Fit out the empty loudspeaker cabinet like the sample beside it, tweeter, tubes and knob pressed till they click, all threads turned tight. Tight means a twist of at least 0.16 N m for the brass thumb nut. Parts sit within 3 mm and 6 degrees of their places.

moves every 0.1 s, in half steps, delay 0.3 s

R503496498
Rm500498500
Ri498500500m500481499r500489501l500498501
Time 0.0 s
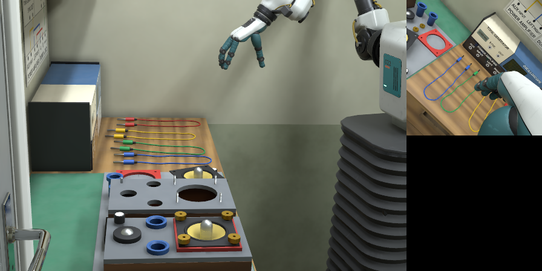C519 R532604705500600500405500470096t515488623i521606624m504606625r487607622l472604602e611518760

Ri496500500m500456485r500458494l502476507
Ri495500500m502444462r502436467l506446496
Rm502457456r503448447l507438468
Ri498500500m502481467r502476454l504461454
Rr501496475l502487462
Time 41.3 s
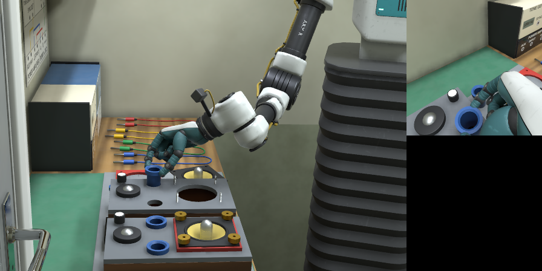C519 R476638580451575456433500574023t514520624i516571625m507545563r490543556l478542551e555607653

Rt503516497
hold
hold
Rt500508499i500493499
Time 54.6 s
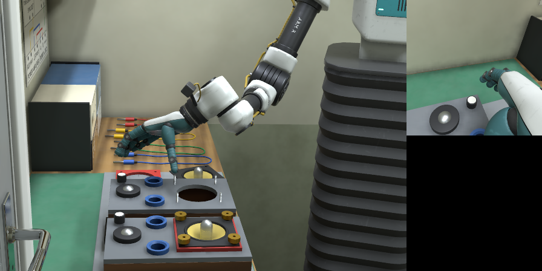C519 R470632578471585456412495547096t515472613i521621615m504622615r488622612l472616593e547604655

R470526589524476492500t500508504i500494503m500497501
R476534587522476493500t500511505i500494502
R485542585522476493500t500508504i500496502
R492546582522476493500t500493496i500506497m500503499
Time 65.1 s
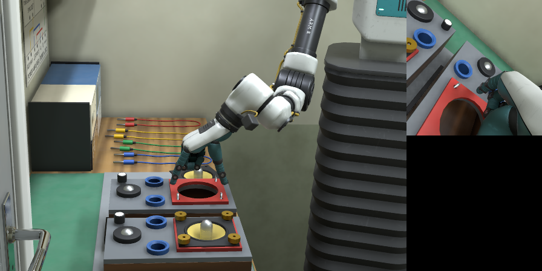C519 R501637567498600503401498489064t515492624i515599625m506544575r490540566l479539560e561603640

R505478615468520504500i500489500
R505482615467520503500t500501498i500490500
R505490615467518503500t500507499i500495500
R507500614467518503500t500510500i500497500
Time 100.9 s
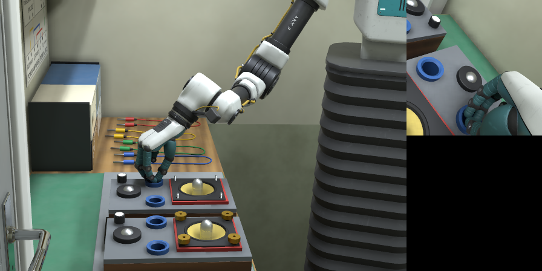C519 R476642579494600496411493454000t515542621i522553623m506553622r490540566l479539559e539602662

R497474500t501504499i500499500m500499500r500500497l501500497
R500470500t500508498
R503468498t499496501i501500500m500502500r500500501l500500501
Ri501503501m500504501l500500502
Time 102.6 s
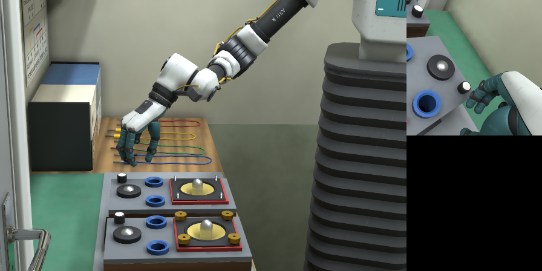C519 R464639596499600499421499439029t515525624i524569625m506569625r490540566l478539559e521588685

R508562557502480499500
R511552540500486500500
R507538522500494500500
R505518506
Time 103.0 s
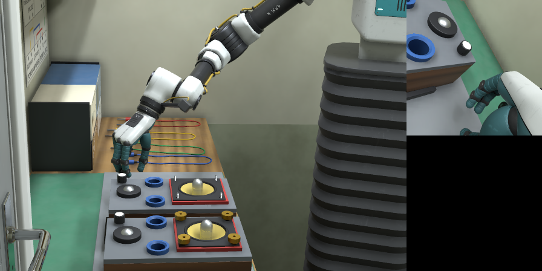C519 R461653610500600500432500427029t515525624i524569625m506569625r490540566l478539559e520584695

hold
hold
hold
hold
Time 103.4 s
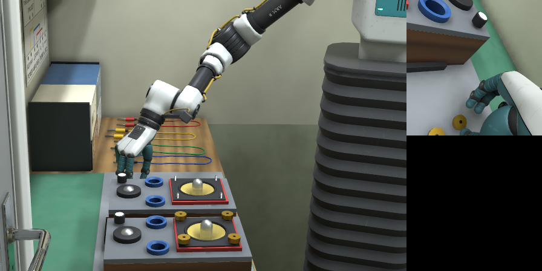C519 R462660614500600500435500424029t515525624i524569625m506569625r490540566l478539559e522586696

hold
R502498499
hold
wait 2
R503510498
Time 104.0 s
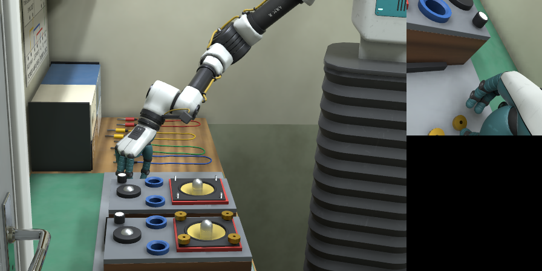C519 R462660614500600500435500424029t515525624i524569625m506569625r490540566l478539559e522586695

R503522498500498500500
R504526499
R502522499
R502518499
R503510500
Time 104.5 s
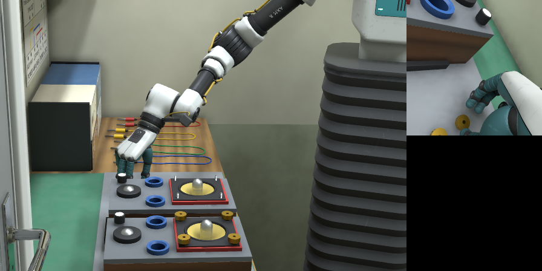C519 R462663614500600500435500424029t515525624i524569625m506569625r490540566l478539559e524588694

R503504500
hold
hold
Rt500506500i500494500m500495500
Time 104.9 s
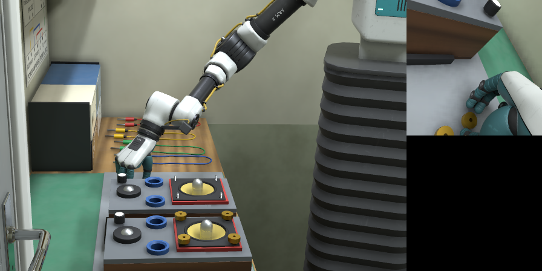C519 R462667614500600500436500423029t515525624i524569625m506569625r490540566l478539559e526591691

Rt500502500i500498500m500499500
Rt501507499i499497499m500497499r500500499l501500499
Rt500504500i500495500m500495500r500500501l501500500
Rt500503500i500496500m500496500
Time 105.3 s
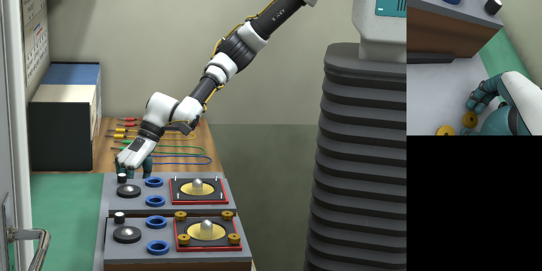C519 R462667614500600500436500424024t515527624i524566625m506567625r490540566l478539559e526591691

Rt500502501m500496501r500500501
Rt499500500m500499500
Rt500507498i499497499m500497499r500500498l500500499
Rt501514495i499494498m500495497r500500497l500500497
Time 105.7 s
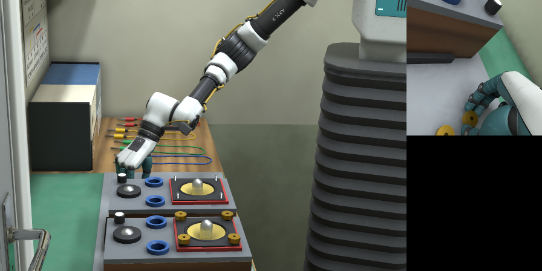C519 R462667614500600500436500423017t515530624i524562625m506563625r490540566l479539559e526591691

Rt502517495i499493498m500493497
Ri499493498r500500497
Ri498492498m499492497r500500497l501501497
hold
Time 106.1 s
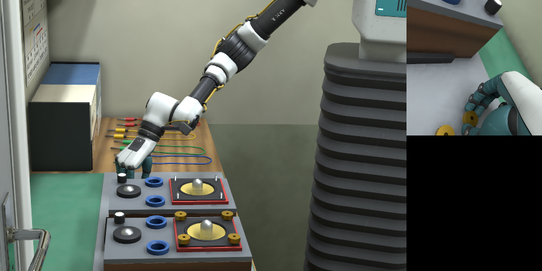C519 R462667614500600500436500424015t515532624i524561625m506563625r490540564l479539558e526591691

Rr500500497
Ri499492497r500500497l500500498
R502494499
R502478499500498500500r500501497l500500498
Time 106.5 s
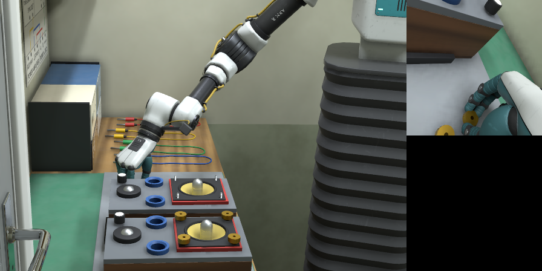C519 R462667614500600500436500423014t515533624i523561625m506562625r490540561l479540554e526591691

R501458494500492500500
R503442488500480500500
R507434479500470500500t501515495r499501499l500501499
R511430471500466500500
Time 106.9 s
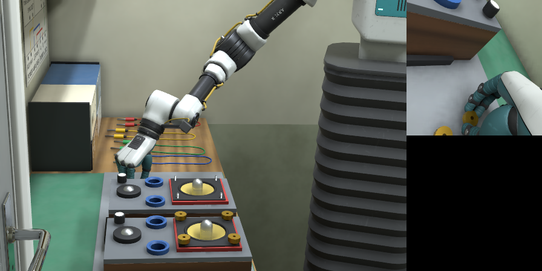C519 R462664613500600500437500422014t515532624i524561625m506562625r490541557l479540552e524589693

R517428467500464500500
R525432463500462500500r500502499l500501499
R531436458502462499500
R537442453502462499500
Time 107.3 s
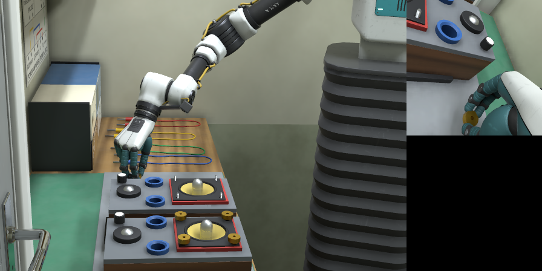C519 R463652609500600500454500411014t515533624i524561625m506562625r490541557l478541551e518581695

R543450451499462498500
R548458450499462498500
R552464450500462500500
R555470450500464500500
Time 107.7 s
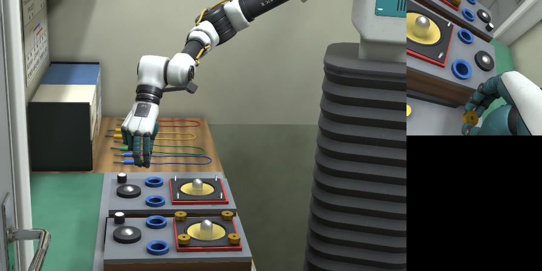C519 R470639600500600501481501402014t515533624i524561625m506562625r490543556l478542551e512573693

R556476449500464500500
R557480446500462500500
R558484445500462500500
R557488446500462500500
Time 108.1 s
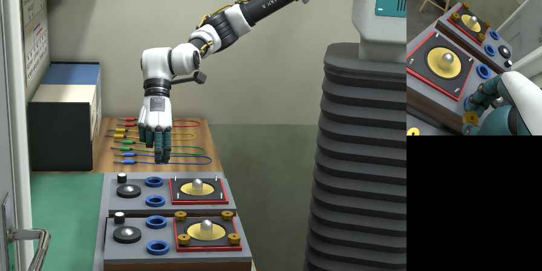C519 R481633590500600500508500400014t515533624i524561625m506562625r490543556l478542551e512576686

R558490448500462500500
R558492448500464500500
R557496446500464500500
R557498446500464500500
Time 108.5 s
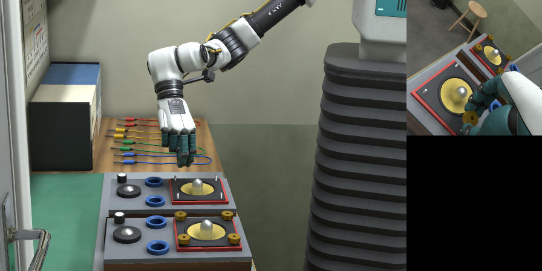C519 R494630577500600500539500408014t515533624i524561625m506562625r490543556l478542551e520587668

R557502446500464500500
R552508450500464500500
R547514456500466500500
R534518471500476500500
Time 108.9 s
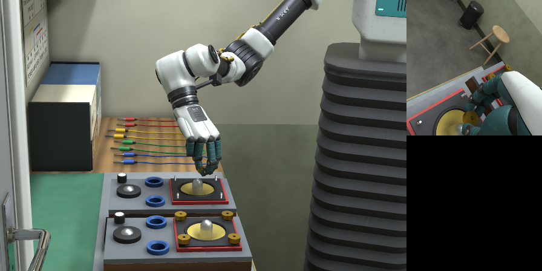C519 R505630567500600500560500420014t515533624i524561625m506562625r490543556l478542551e527591655

R519518485500488500500
R508510497
R504500499500498500500
hold
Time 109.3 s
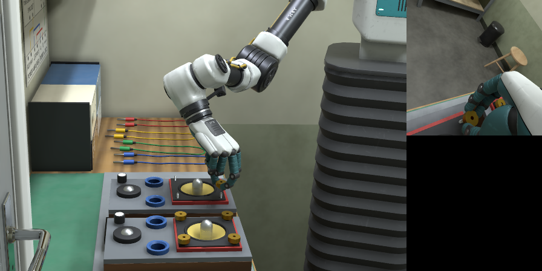C519 R513634558500600500575500434014t515533624i524561625m506562625r490543556l478542551e535590639

hold
R501500504
R499504506
R499508506
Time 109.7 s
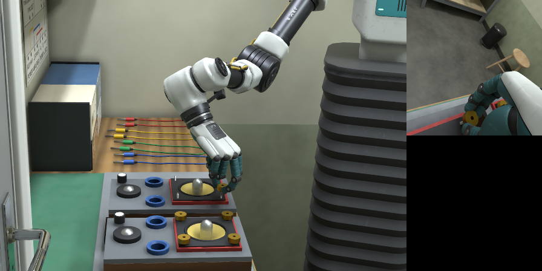C519 R514635558500600500576500435014t515533624i524561625m506562625r490543556l478542551e536590637

R502510503
R504512502
R504510502
R503504500
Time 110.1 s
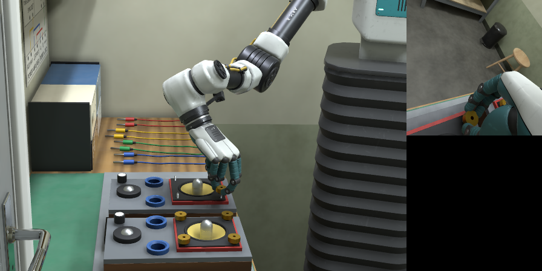C519 R513638558500600500576500435014t515533624i524561625m506562625r490543556l478542551e536590638

hold
hold
R503500500500542500500
R503500500500582500500
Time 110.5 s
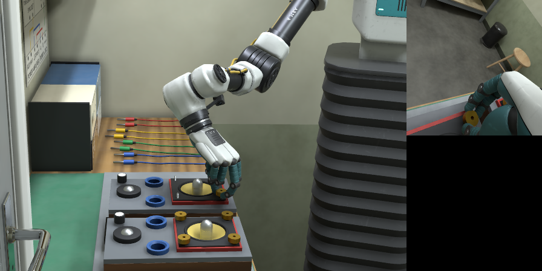C519 R513639559500600500576500435014t515532624i524560625m506561624r490543556l478542551e537590637

R501500502498598501500
R503500500498600501500
R503500500500600500500
R502500499500600500500
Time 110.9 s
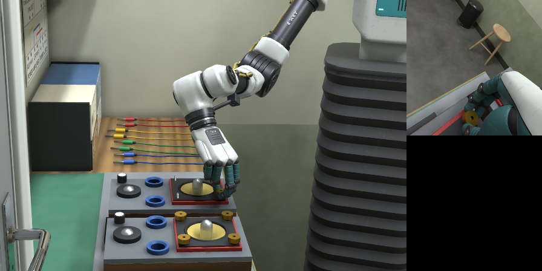C519 R513639558500600500539500408013t515532624i524561625m505561624r490543556l478542551e539598649

R500500500501602502500
R500500500500602503500
R500500500500600503500
R500498500501600502500
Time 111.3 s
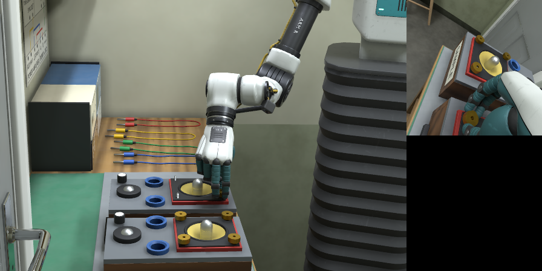C519 R513639558501600500468501405013t515532624i524561625m505561624r490543556l478542551e553606652

R500498500501600502500
R498498501501604502500
R500498503501602502500
R500498503501602502500
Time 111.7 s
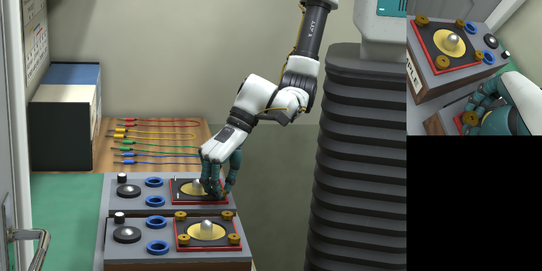C519 R514639558501600500418501443013t515532624i524561625m505561624r490543556l478542551e564607646

R500498503501600502500
R500498503501594502500t502512497i499495499m500496499
R501496504501564502500t501504499i500498500m500499500
R501496504503522500500t500499500i500501500m500501500
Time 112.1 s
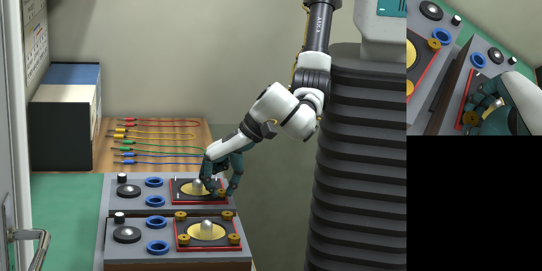C519 R513639558501600499401501512013t514532624i524560625m505561624r490543556l478542551e570601631

R502498503502462499500t500497500i500504500m500503500
R502498503500414500500t500496500i500506500m500505500
R502498503498390501500
R501496502498386501500
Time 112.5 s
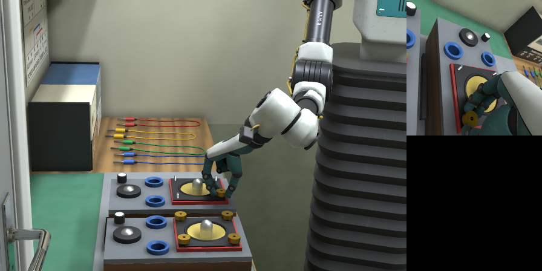C519 R513639558500600500410500544016t514530624i524561625m505562625r490543556l478542551e569592620

R502496499500388500500t501499500m500502500r500499502l500499501
R502496499500388500500t501499500i500501500r500498506l501498505
R503496498499386498500i499502500m501502500r500499505l500498504
R504496499497386500500t500499500r500499503l501499506
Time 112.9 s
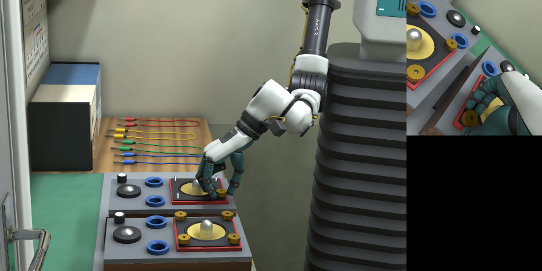C519 R513640559500600501409501458025t514527624i524566625m505566625r490543556l478542551e568606641

R503494500497388500500r500500502
R503494500499392498500r500500502l501500504
R504494499499394498500r500500502l500500502
R504494499499394498500t500502500i500499500m500498500r500499504l500500502
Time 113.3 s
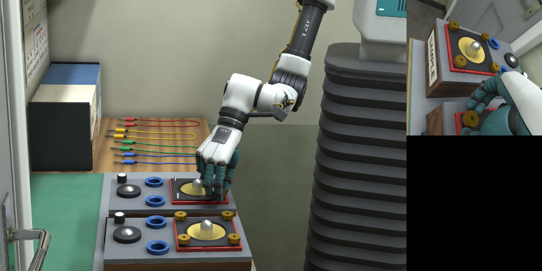C519 R513640558499600501469501405027t515526624i523568625m506568625r490541561l479539557e553606652

R504494499499396498500t500504500i500496500m500496500
R502494499500396497500t500504500
R503492500499420496500t500504500i500496500m500496500
R503492500t500499500i500496500m500496500
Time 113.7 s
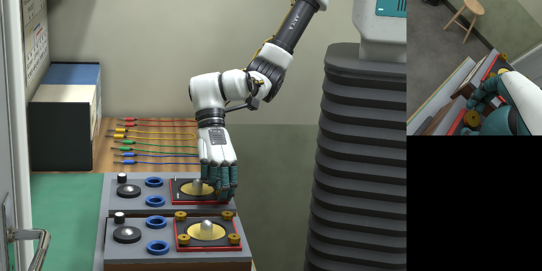C519 R514640558499600501543501410025t515527624i523567625m506567625r490540565l478539560e540598648

R503494500500516500500t500502499i501500500m500499500
R504496502500566500500t501508498i500498499m500498499r500500498l500500498
R502496503500596500500t501515496i499496498m500496498r500500497l501500497
R504496502500606500500t502516495i499494498m499495497r500500497
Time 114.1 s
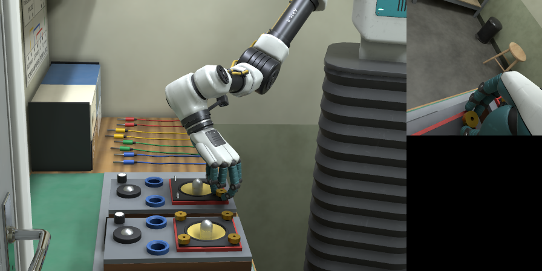C519 R513639558500600500571500429020t515528624i523563625m506562625r490540566l479539560e537592639

R504496499498606501500t502515496i499494499m499492497r500500497l501501497
R503496498498610501500t502513496r500500497
R502494499498612501500i499494498l500500498
R502496499500614503500t502514496i499493498r500500497l500500498
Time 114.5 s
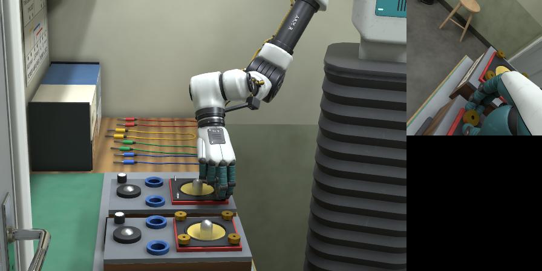C519 R513640559500600501511501401015t515532623i523562624m506563624r490540563l479539557e542601651

R502496499501612502500l500500498
R500496500501612502500
R500496500501612502500r500501498l500501498
R500496500501612502500
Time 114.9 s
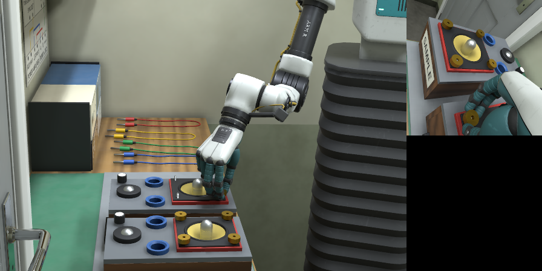C519 R514640558501600500428501430014t514532624i524561625m506561624r490540559l479540554e563607647

R500496500501612502500
R501496502501612502500r499501498l500501498
R501494502501596502500t501509498i499497499m500497499r500501499l500500499
R501494504501558502500t500502500i500499500m500499500r500500501l500500501
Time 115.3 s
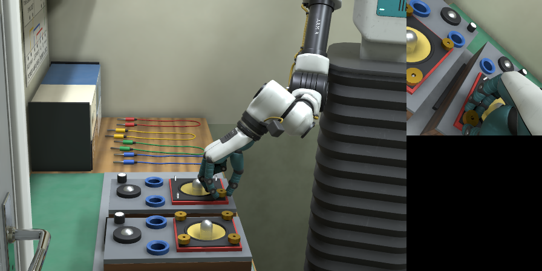C519 R513640558501600499400501504014t514532624i524561625m506561624r490541558l478541552e570601631

R501494504500506500500t500498500i500502500m500502500
R502496503502446499500t501497500i500504500m500504500r500499501l500500501
R501496502500404500500t501497500i500505500m500505500
R502498503500388500500m500503500
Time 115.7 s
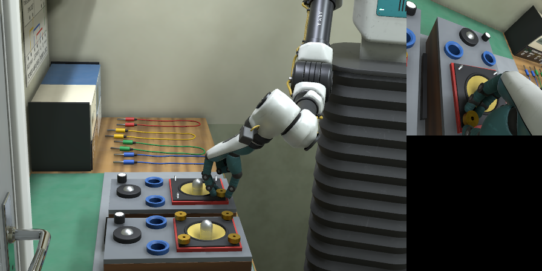C519 R513639558500600500411500545016t513530624i524561625m506562625r490541558l478541552e569593621

R503496500500386500500t500498499
R503496498498386501500t500499500i500501500m500501500r500500502l500500501
R503496498498386501500t500499500i500502500m500502500r500499503l500500503
R503498500499384498500r500500506l501498505
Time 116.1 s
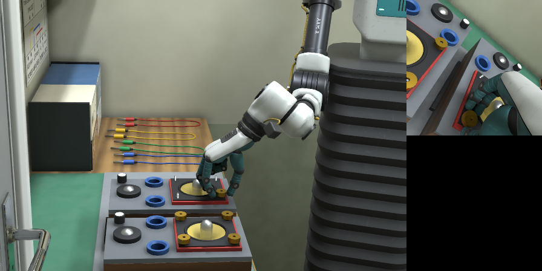C519 R513639559501600501404501472024t514527624i524566625m506566625r490541558l478541552e569604638

R504496499499386498500t501499500l501499503
R504496499497390500500
R504496499499392498500r500500502l500500502
R504494499499394498500r500500502
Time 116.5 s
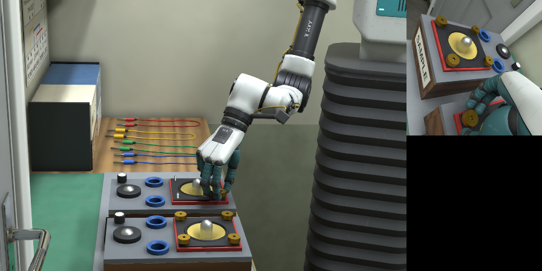C519 R513640558500600501447501415027t514526624i524568625m506568625r490540562l478540556e561607649

R504494499499396498500t500504500i500496500m501497500l500499503
R503496500500398497500
R503494500500398497500t500504500m501497500
R504492499499430496500t500504500i500496500m500496500
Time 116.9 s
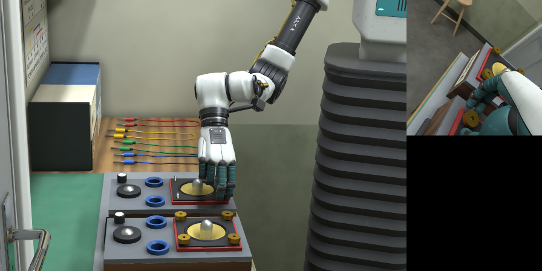C519 R513640558499600501522501402027t515525624i524568625m506568625r490540565l478540558e544602652

R504492499498470497500
Rt500502499i500501500m500501500
Rt500507498i499500499m500500499r500500499l501500498
Rt501512497i499497499m500498499r500500497l501500497
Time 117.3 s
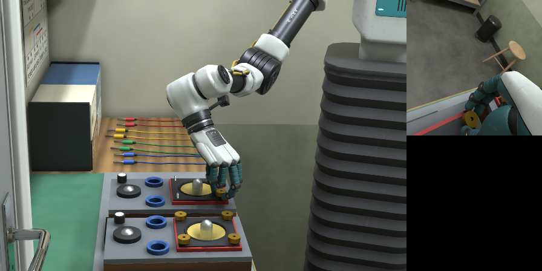C519 R514639558500600500573500432019t515528625i524562625m506563625r490540566l478539560e537591639

Rt501513497m499496499
R504496499500512500500t501514496i499495499m499495499r500500497l501500497
R504496499501550502500t501515495i499495498m500496498r500500497
R503498500501584502500l500500498
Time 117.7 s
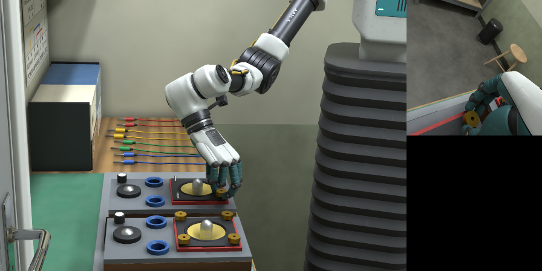C519 R513639558500600500573500432017t515531624i523562624m506563624r490540564l479539558e537591639

R503496500500600500500t502516495i499493498m500495498r500500497l500500498
R504496499497604500500l500500498
R503496498498606501500i499492498r499500497l500501498
R502496499498606501500l500501498
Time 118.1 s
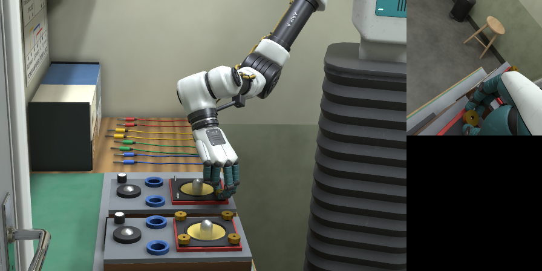C519 R513639559500600501531501405015t514532624i523562624m506562624r491540560l479539555e541599650

R502496499498610501500
R502496499500612503500r500501499l500501499
R502496499501614502500
R500496500501614502500
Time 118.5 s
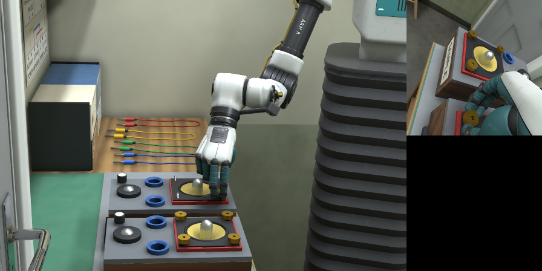C519 R513639558501600500465500406015t514532624i523562625m506561624r490540558l479540553e552605653

R500496500501614502500r500501499l500501499
R501496502501616502500
R501496502501614502500
R500496503501612502500t502514496i499493498m500496499r500501499
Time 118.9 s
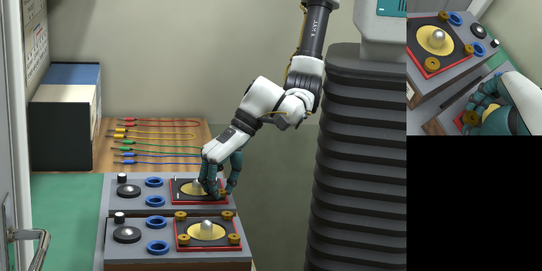C519 R514640558501600500404501471015t514532624i524562625m506561624r490541557l478541552e569605638

R500496503502584503500t501506498i500497499m500498499
R501496504502538503500t500499500i500501500m500501500r500500501
R501496504500480500500t500498500i500503500m500503500r500499501
R502496503499426498500t500497500i500505500m500504500
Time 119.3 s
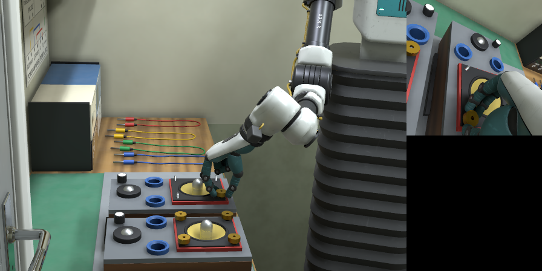C519 R513640558501600499408501540015t514531624i524561625m506561624r490542556l478542551e569596624

R502496503500396500500
R503496500500386500500i500502500
R502496499498386501500t501499500i500501501m500502501r500500503l501498502
R502496499498386501500t501499500i500502501m500502501r500499504l501497503
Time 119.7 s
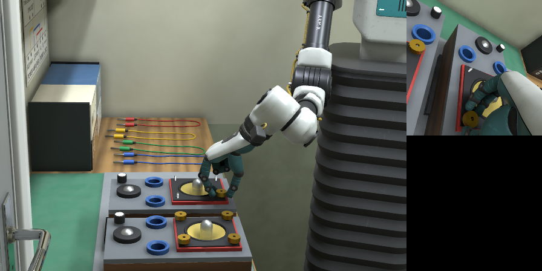C519 R513640559501600500400501505022t514528624i524565624m506565624r490541557l478542551e570601631

R503496500498386501500t501498500m500502501r500499503l500498505
R504496499499388498500r500499505l500499504
R504496499499388498500
R503496500499390498500m500501500r500500504l501500502
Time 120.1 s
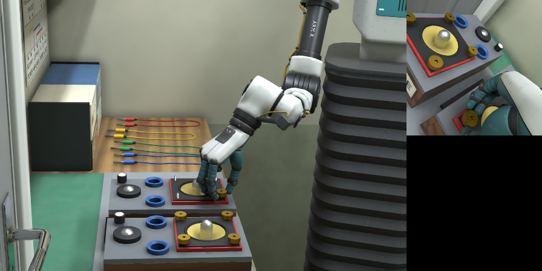C519 R513640558500600501422501437025t515527624i524567625m506567625r490540560l479539553e566607643

R503496500499392498500l501500502
R503496500499396498500r500500502
R503494500499398498500t500504500i500495500m500496500l500500502
R503494500500398497500
